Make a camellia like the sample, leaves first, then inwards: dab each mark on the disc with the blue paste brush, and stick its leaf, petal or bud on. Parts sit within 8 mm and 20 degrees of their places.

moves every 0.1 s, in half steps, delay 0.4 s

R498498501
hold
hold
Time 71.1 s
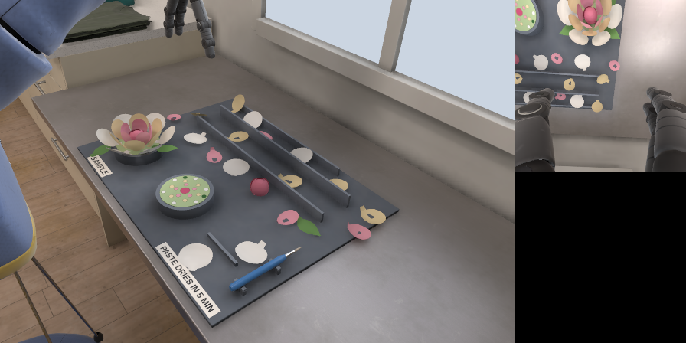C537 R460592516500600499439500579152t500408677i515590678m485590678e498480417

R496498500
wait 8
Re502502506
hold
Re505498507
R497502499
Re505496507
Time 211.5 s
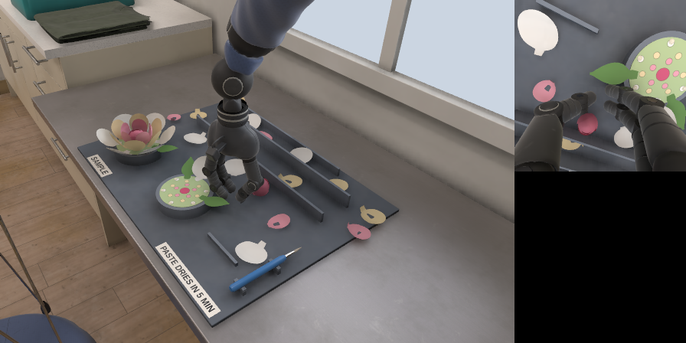C537 R491644426500600500415500553013t500482676i515517678m485517678e521487349

R489496472500530500500
R487498469500534500500
R483498468500538500500
R479498465500540500500
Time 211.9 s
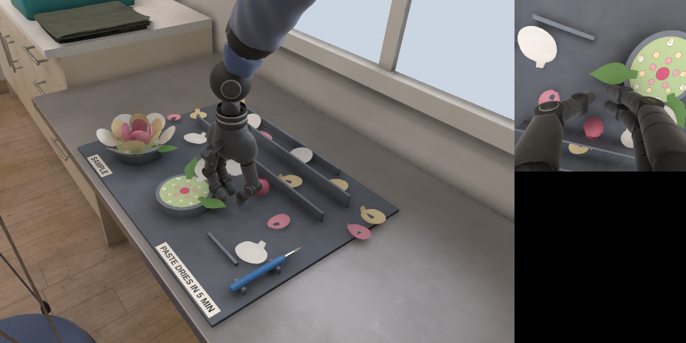C537 R490644423500600500422500563013t500482676i515517678m485517678e520487346

R477496466500540500500
R475498469501538502500e494492479
R473498472501538502500
R472498475500538500500
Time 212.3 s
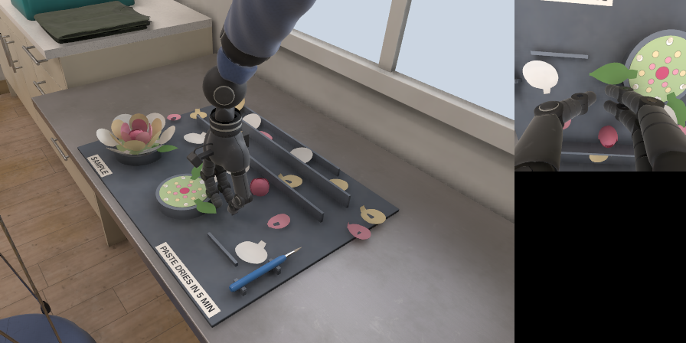C537 R488644418500600500438500579013t500482676i515517678m485517678e519487340

R470498473500540500500
R467498477500540500500
R468496481500538500500
R465496482500538500500
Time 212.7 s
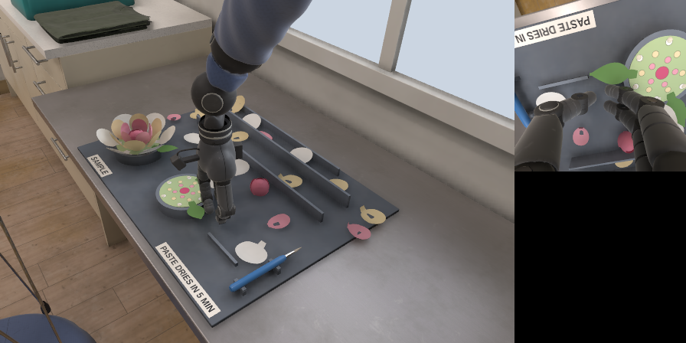C537 R484644411500600500464500593013t500482676i515517678m485517678e518486335

R463498485500538500500
R462498487500538500500
R461498490501538502500
R462498492501540502500
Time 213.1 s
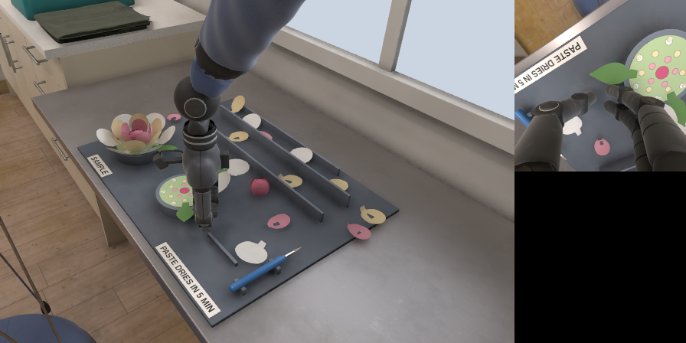C537 R477644406500600500495500600013t500482676i515517678m485517678e516486332

R461496494500540500500
R460496497500538500500e503506512
R461498501500538500500e505506513
R465498504502536499500e503506514
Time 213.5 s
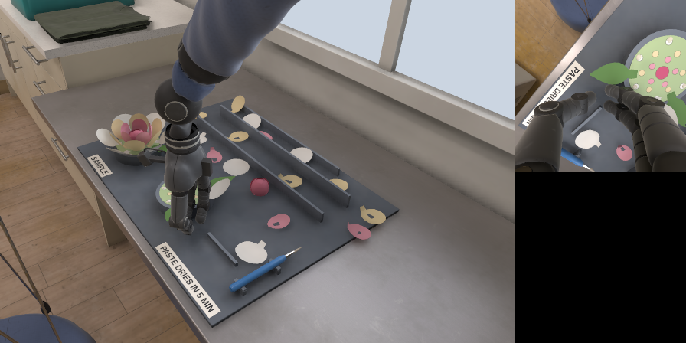C537 R469644403500600500524500597013t500482676i515517678m485517678e516488331

R467498503500532500500e504508509
R473498502500524500500
R479498502500518500500
R486496503500512500500
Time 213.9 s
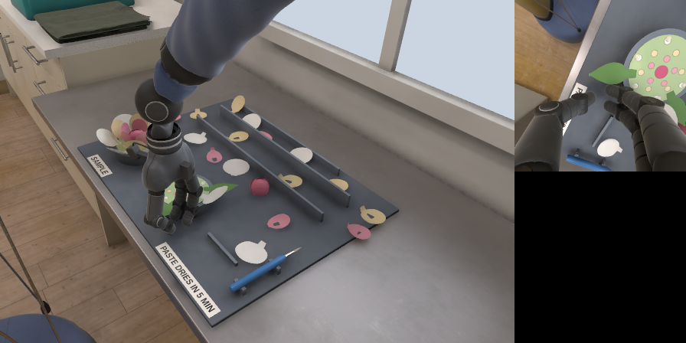C537 R462644403500600500551500586013t500482676i515517678m485517678e517489334

R490496502500508500500
hold
hold
hold
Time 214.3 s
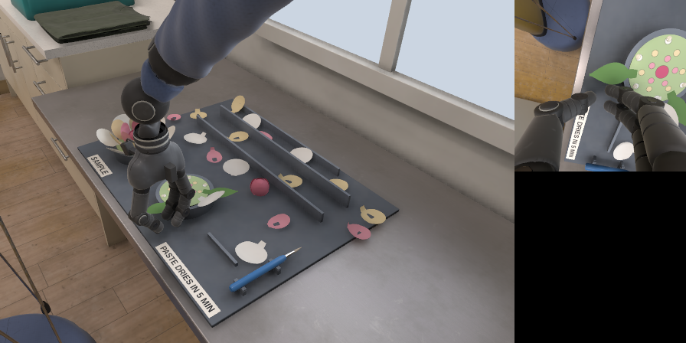C537 R457644403501600500564499576013t500482676i515517678m485517678e517492337

R502496499t500499500i500501500m500501500
R506490498t500496500i500503500m500503500
R507480497
R507472501500498500500t500496500i500504500m500504500
R514470524503486501500t500497500i500503500m500503500
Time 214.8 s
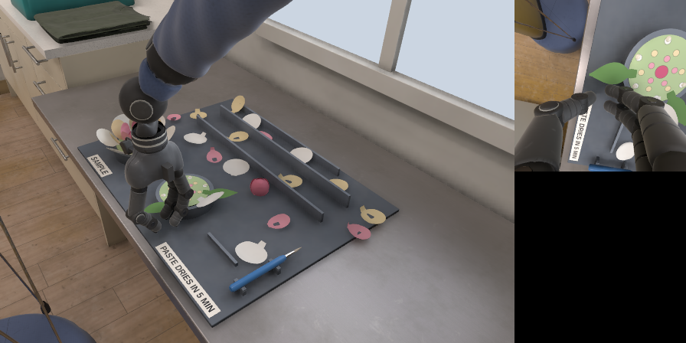C537 R456644403500600500566500575013t500482676i515517678m485517678e517492338

R524472553505474502500t500496500i500504500m500504500
R535478574509462501500t500496500i500504500m500504500
R542484587511454500500t500496500i500504500m500504500e509490527
R544490592511452500500t500496500i500505500m500505500
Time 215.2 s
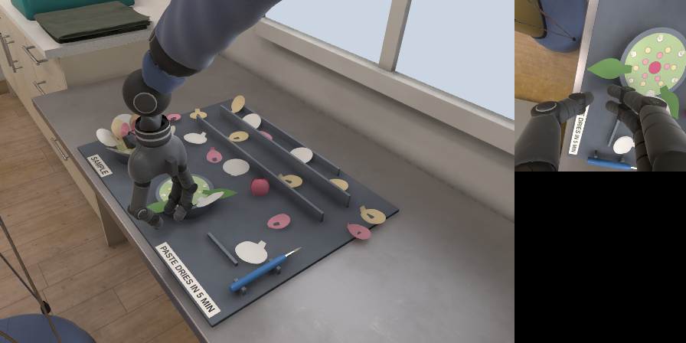C537 R458640404500600501565499576021t500477676i515521678m485521678e517490335

R546494596511452500500t500496500i500504500m500504500
R543496590512452497500t500495500i500505500m500505500
R544496592514452497500i500504500m500504500
R543500590513454495500t500495500i500505500m500505500
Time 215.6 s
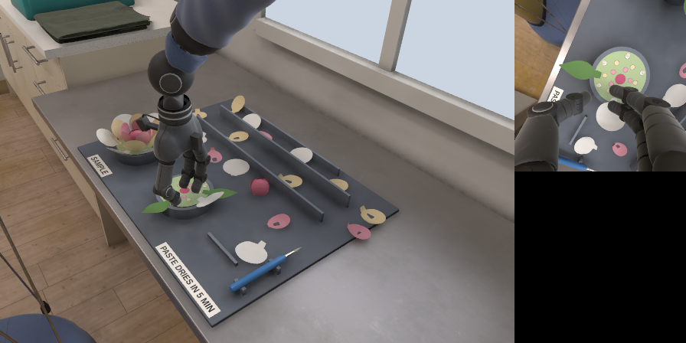C537 R466636420498600507540494591030t500473676i515525678m485525678e518488338

R544502592513454495500i500504500m500504500e510502546
R538504582511458495500t500496500i500505500m500505500e509502544
R533504571511464495500t500497500i500504500e506504536
R526506552509474494500t500497500i500503500m500503500e504506526
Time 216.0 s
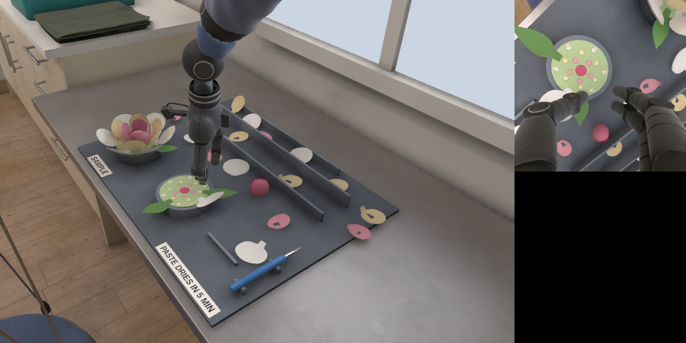C537 R476636440495599514506486599040t500468676i515530678m485531678e521488347

R516504534507482497500e502502516
R505504517506490498500
R500502506
hold
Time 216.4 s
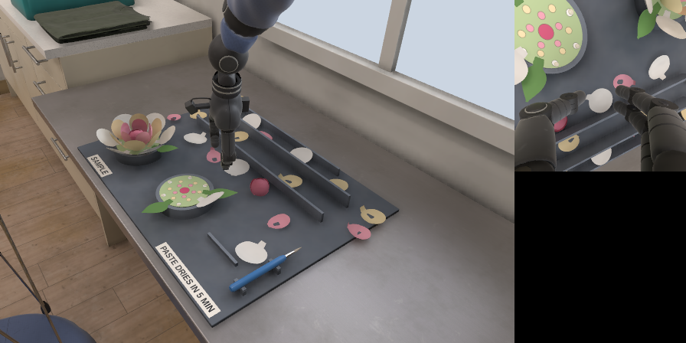C537 R483638456493598519480480596049t500464677i515535678m485535678e522489357

hold
hold
R502508499
R506518500499502498500
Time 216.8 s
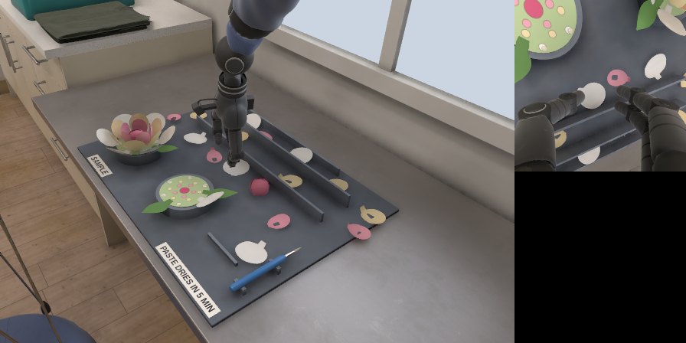C537 R486639461493597522471477593052t500462677i515536678m485537678e523490359

R504528498
R500528500
R497522499
R497512497
R498506496
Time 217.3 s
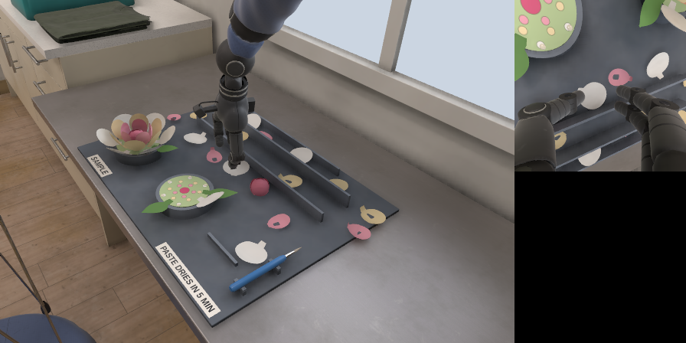C537 R487641461493597522471477593052t500462677i515537678m485537678e523491360

R499504498m500499500
R503502497t500503499i500497499m500497499
R506502493t500503499m500496499
R505502491t500504499i500496499m500496499
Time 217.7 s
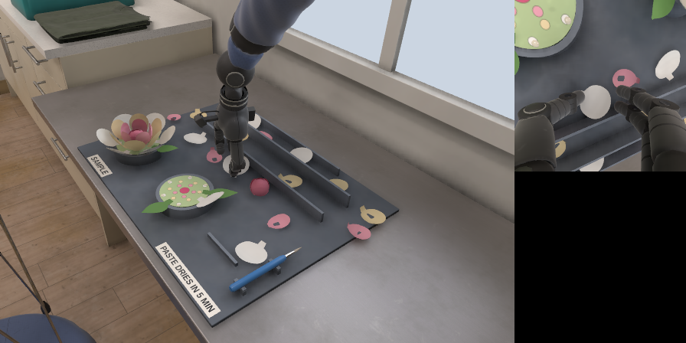C537 R487646461493597522472477593052t500462677i515537678m485537678e523493362

R503502492500500500500t500501501i500498500
R501502493496500500500t500501501i500497500m500497500
R500502494490500497500m500498500
R497498497488500496500t500501501i500496500m500497500
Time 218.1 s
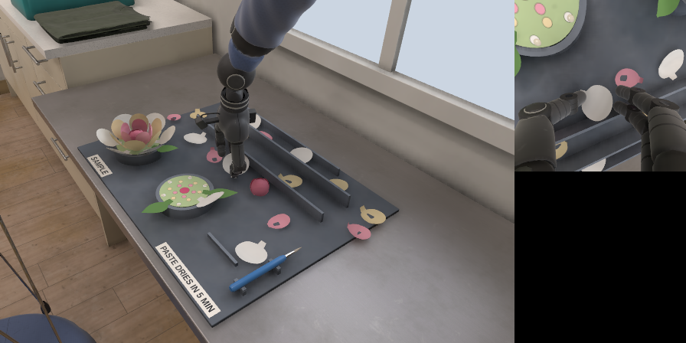C537 R488647460494597522472477593048t500464676i515535678m485535678e522494362

R497492499487500495500m500497500
R498486501488500496500t500502500i500497500m500497500
R497484499488500496500
R497484497488500496500t500505501i500495501m500495501
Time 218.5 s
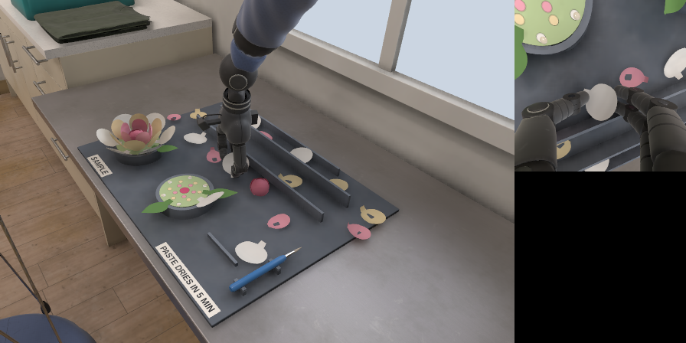C537 R489648458494598518472481594039t500470675i515532677m485531677e523494363

R497482499490498496500t500510501i500490501m500490501e504490535
R497482499490500497500t500510501i500489501m500489501e503490529
R497484499490500497500t500501500i500498500m500498500
R498488494t500505498i500496498m500496498
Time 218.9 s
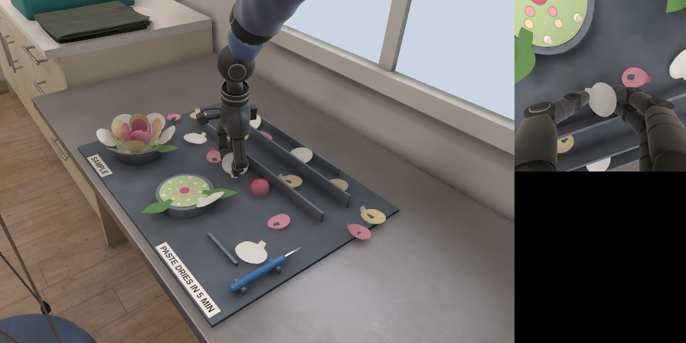C537 R489646458497599510471490595035t500471676i515528677m485528677e523493369

R500488494t500505500i500494500m500494500
R499490492t500504500i500496500m500495500
Rt500503501i500496501m500496501
R499496498t500504500i500495500m500495500
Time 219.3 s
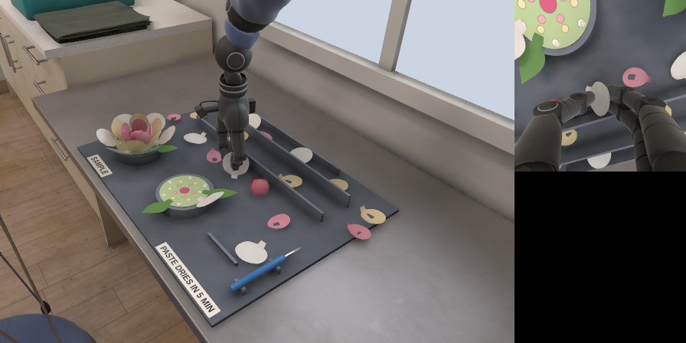C537 R489643457499600504471496596017t500480677i515519678m485519678e524492375

R498496501t500504500i500495500m500495500
R497494499t500505500i500494500m500494500
R497492499t500504500i500495500m500495500
R497488499t500504500i500496500
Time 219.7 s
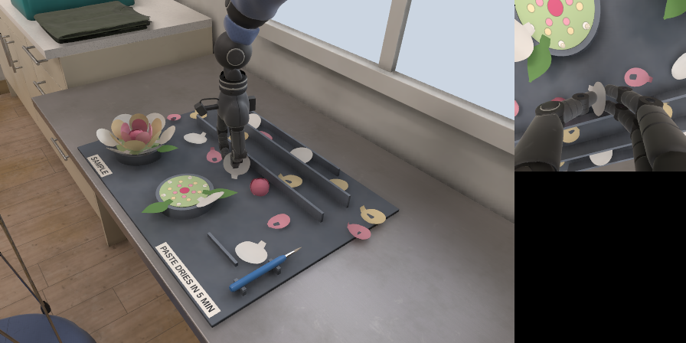C537 R489642456499600502471498596009t500483676i515515678m485515678e524491374

R497484499t500502499i500498499m500498499
R498478501t500504498i500497498m500497498
R498472501
R496464502t500506498i500496499m500495499
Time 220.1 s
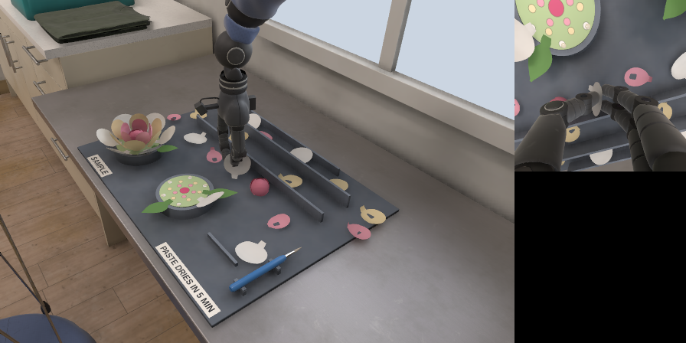C537 R489641456499600502471498596000t500488677i515510678m485509679e524491374

R496464500i500496499
R497476499
Rm500496498
hold
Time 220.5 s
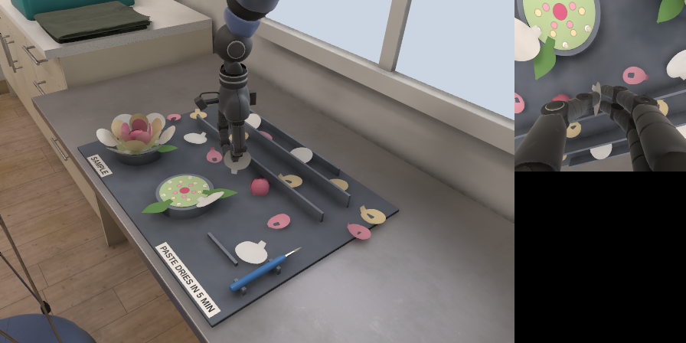C537 R490638456499600502471498596000t500489676i515509678m485508678e524489372

hold
R495494493490516506500
R492494486480534515500e503496533
R491498482470552521500
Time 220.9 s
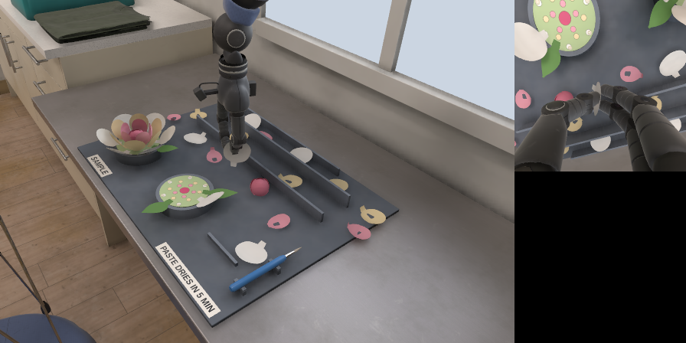C537 R489633456499600502471498596000t500490677i515508678m485507679e524487371

R489502479460562523500
R488506475453566522500
R488508475448564517500
R487510473444562512500e491530594
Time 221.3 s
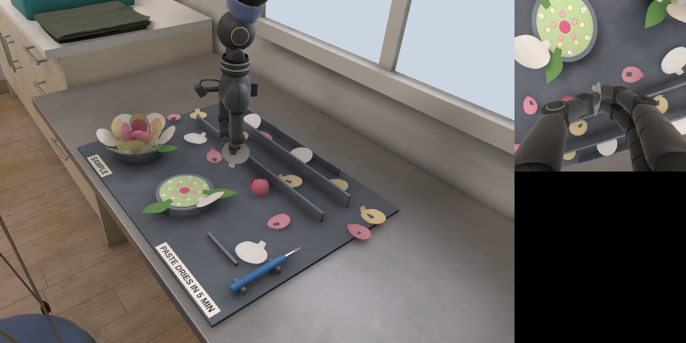C537 R489632455494600496482503598000t500490677i515509678m485508678e525487374

R485512474441558509500e487518607
R486510477444550506500e484508615
R490508480449542501500e481516601
R491506484461530499500e482516583
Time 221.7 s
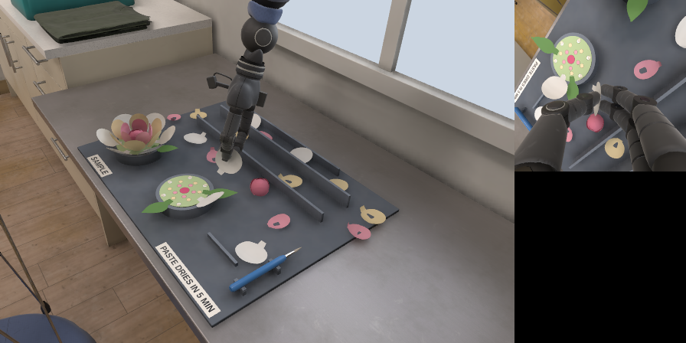C537 R487633450475594475520530593000t500490677i515509678m485508678e524491386

R493506488474518500500e484512563
R495502493487508499500e490504543
R498500496493504499500
hold
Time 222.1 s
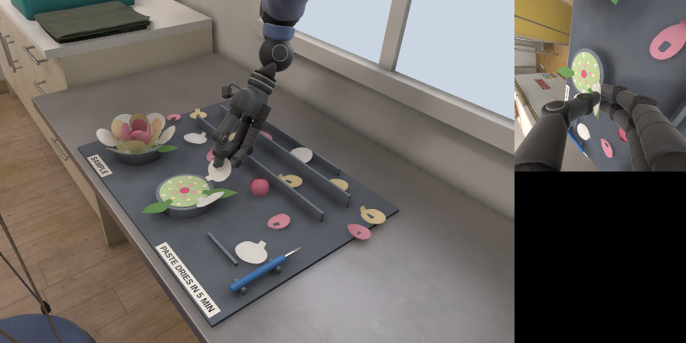C537 R484636444455575452551566555000t500490677i515509678m485508678e521494407

hold
hold
R498508501499502503500
R498516501500506504500
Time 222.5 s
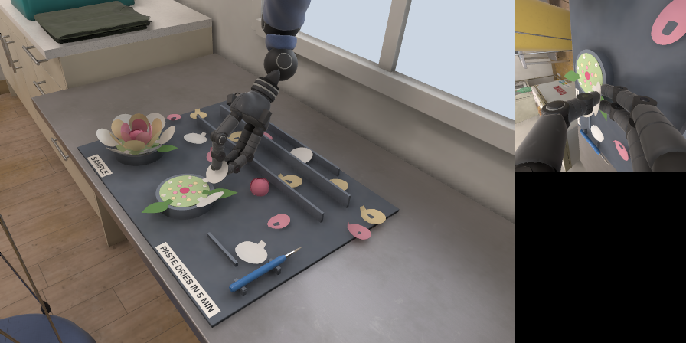C537 R483637442451569447556572541000t500490677i515509678m485508678e519495415

R498516501499506503500
R499510498
R497506499500500500500
R497502499
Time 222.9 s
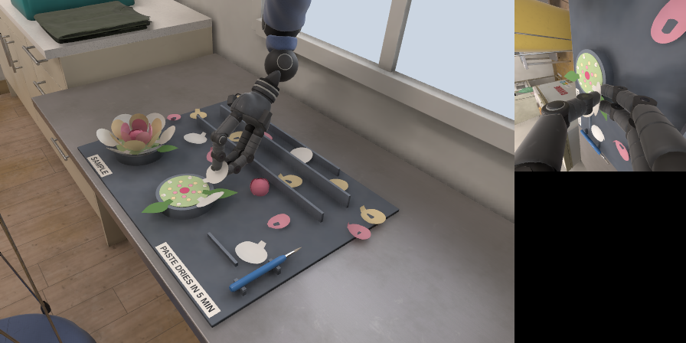C537 R484638442450568447556573540000t500490677i515509678m485508678e519496416

hold
R497498499
hold
hold
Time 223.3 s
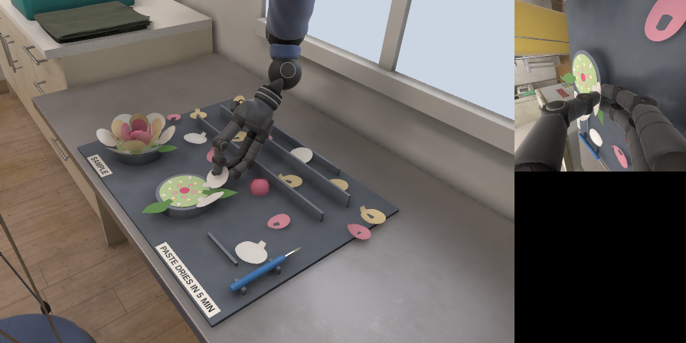C537 R484641442447567448556574538000t500490677i515509678m485508678e518498416

hold
hold
R497496499
hold
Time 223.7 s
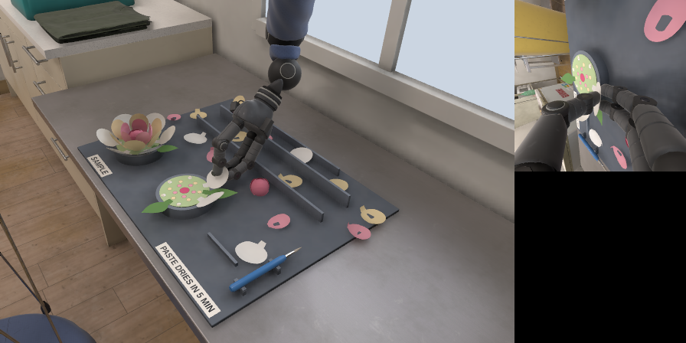C537 R484641442447567448556574538000t500490677i515509678m485508678e518499416

hold
R497496499
hold
hold
hold
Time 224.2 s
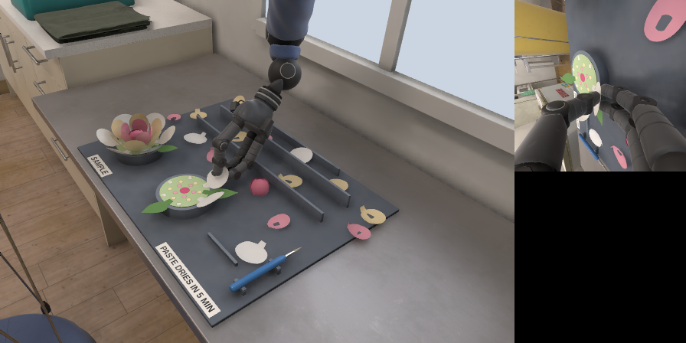C537 R484641442447567448556574538000t500490677i515509678m485508678e518499416

Rt500503499i500498499m500498499
Rt500499500i500499500m500499500
Rt500498500i500502500m500501500
Rt500497500i500503500m500503500
Rt500497500i500504500m500504500
Rt500493500i500507500m500509500
Rt500495500m500507500
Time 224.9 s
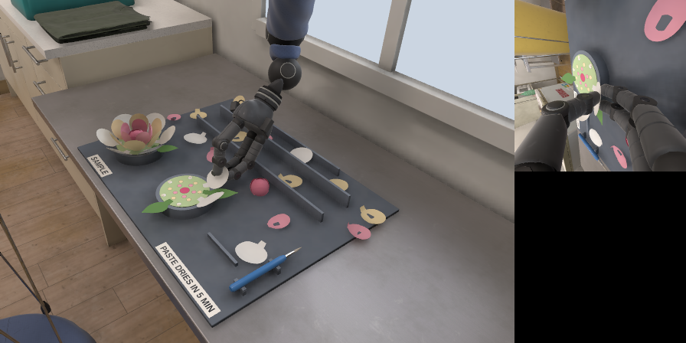C537 R484641442447567448556574538000t500489677i515509678m485508678e518498416

hold
hold
hold
R498494501
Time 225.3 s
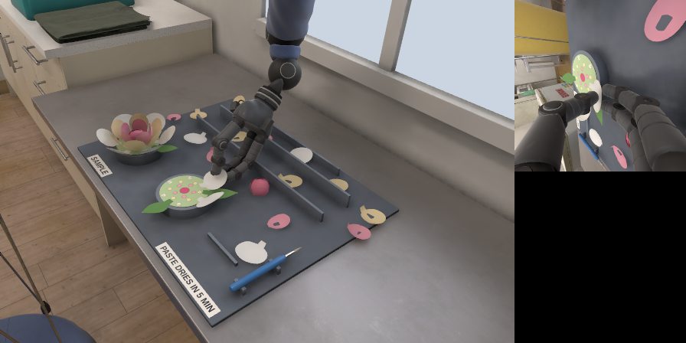C537 R484641442447567448556574538005t500485677i515513678m485512678e518498416

R502490504
R506484509
R512480513
R516476517e495484526
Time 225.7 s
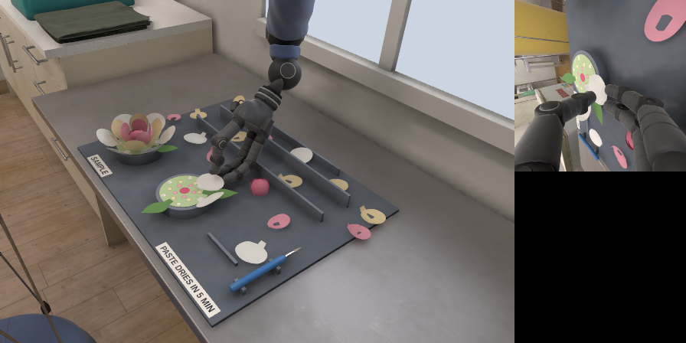C537 R484641442447567448556574538013t500482677i515517679m485517678e518498416

R519470520e494470539
R518466534509492501500t500498500i500502500m500502500e497462534
R511466549526480505500e502458516
R508470566540466508500t500495500i500505500m500505500e503456507
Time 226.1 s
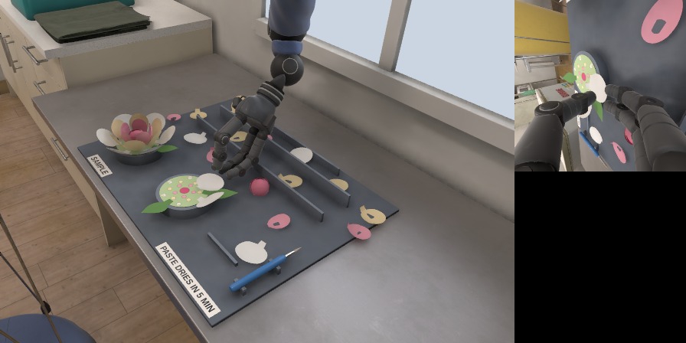C537 R485639444447567448556574539013t500482677i515517679m485517678e518497417

R508478583550454506500e502458506
R509486591554448504500t500494500i500506500m500506500e502468510
R508492594553444502500e502488499
R510496593549444499500t500494500i500506500m500506500e501500497
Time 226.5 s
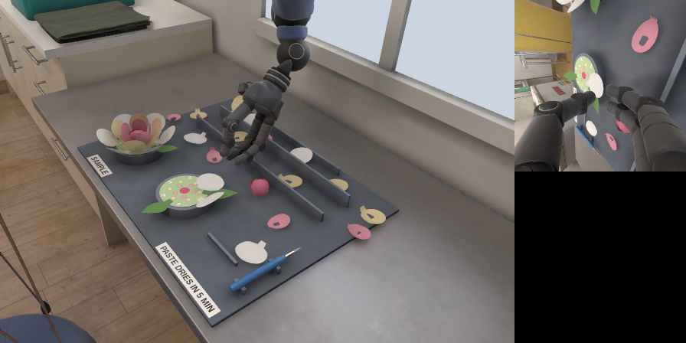C537 R490633451449570450552571548015t500480677i515518679m485518678e518489421

R510500593549442497500e501512493
R511500595545438494500t500494500i500506500m500506500
R509504591542436492500i500505500m500505500
R508508594540436488500t500494500i500506500m500506500
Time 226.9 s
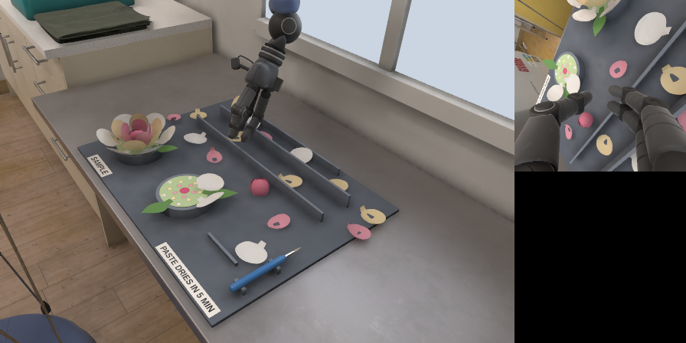C537 R492630470462585463524548585027t500474677i515524679m485524678e519481422

R509514591537436485500
R509516585533438485500t500495500i500506500m500505500
R508518577528444484500e491522521
R507522560522456485500t500497499m500503499e494534507
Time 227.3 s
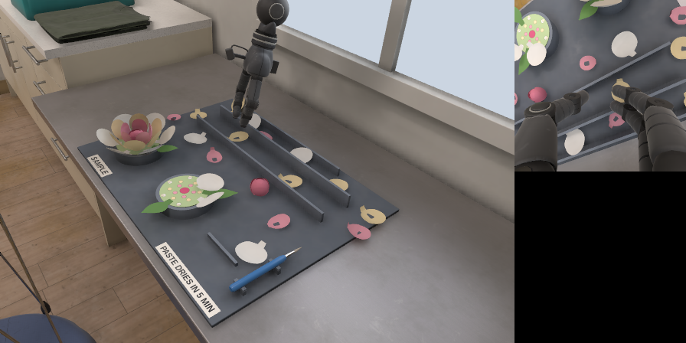C537 R495631491477595478482518597039t500468677i515530679m485530679e518481424

R505526539514470488500e494544502
R502522521510484492500t500499500e497540497
R499512507505494496500m500501500e499526492
hold
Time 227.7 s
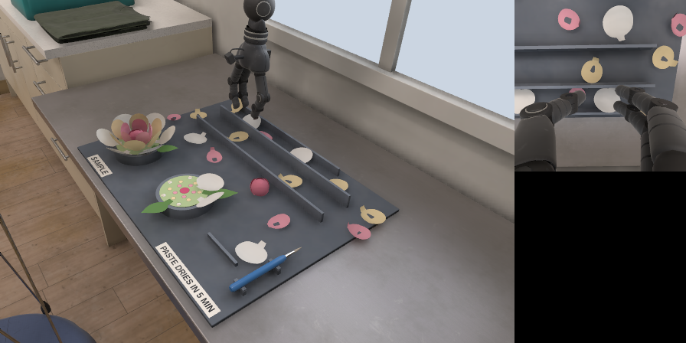C537 R497635510493600495441500581051t500463677i515536679m485536679e516481430

R497498499
R497500499500500500500
R497498499
hold
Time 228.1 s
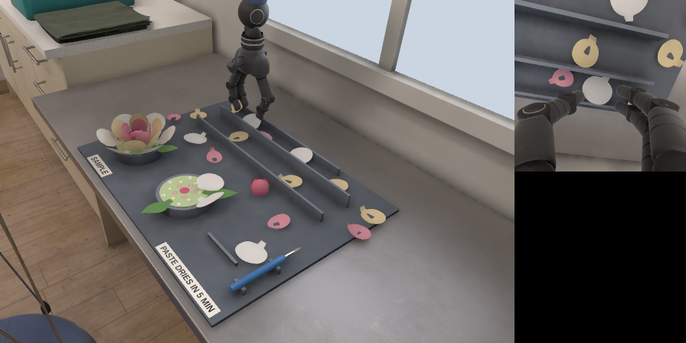C537 R499640516499600501430498571054t500461677i515537679m485537678e515487430

hold
hold
hold
R501506497503500501500
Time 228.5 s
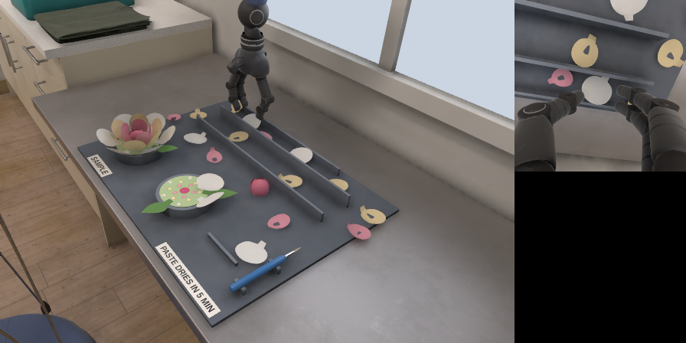C537 R499640516499600501430498571054t500461677i515537679m485537678e515487430

R505516496503500503500
R503524497
R500522500
R497516499
R497510499
R497506499
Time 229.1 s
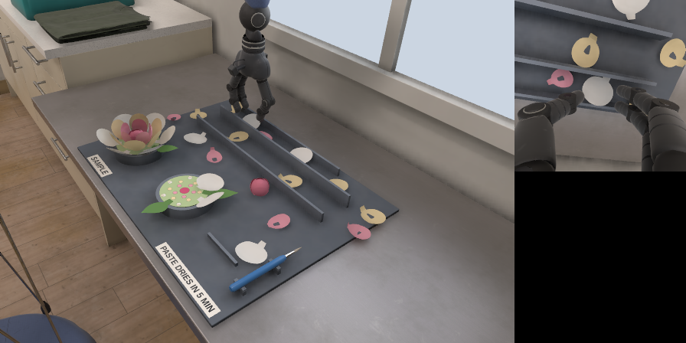C537 R499642516497600502430497571054t500461677i515537679m485537678e516489429

R497502499
hold
Ri500495499m500496500
Ri500494499m500490500
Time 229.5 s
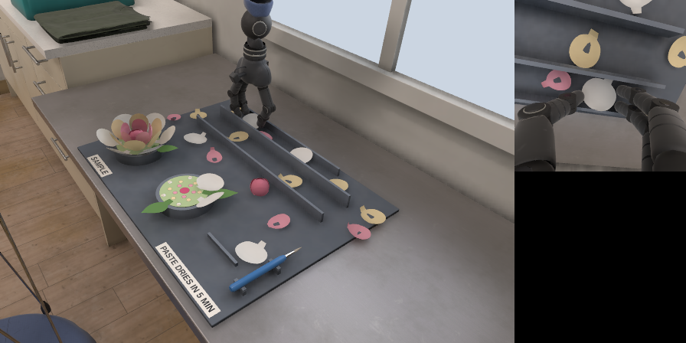C537 R500647516497600503430496571054t500461677i515537679m485537678e515492429

Ri500494500
Ri500495500m500501500
R497498499t500504499i500499500m500501500
Rt500506499i500499499m500500499
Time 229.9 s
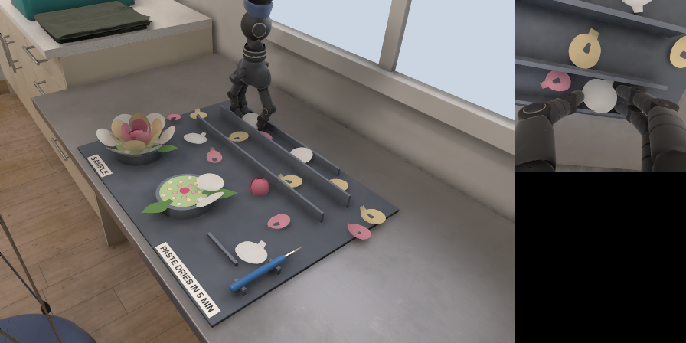C537 R500647516497600503430496571052t500461677i515535678m485536678e515492429

Rm500497499
Ri500497499
hold
R498496501
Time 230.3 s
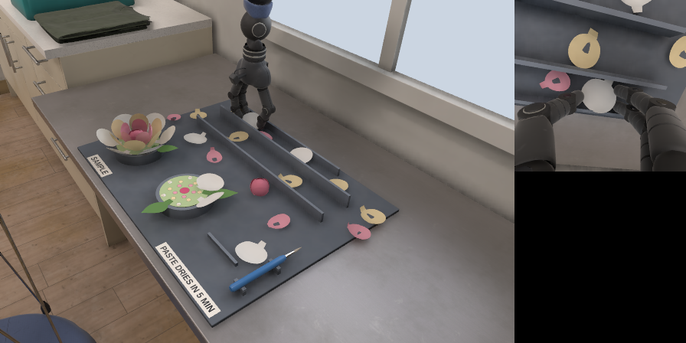C537 R500647516497600503430496571050t500461677i515533678m485534678e515492429

R498492501m500497500
R497488499
R497484499t500503500i500497500m500497500
R497476499
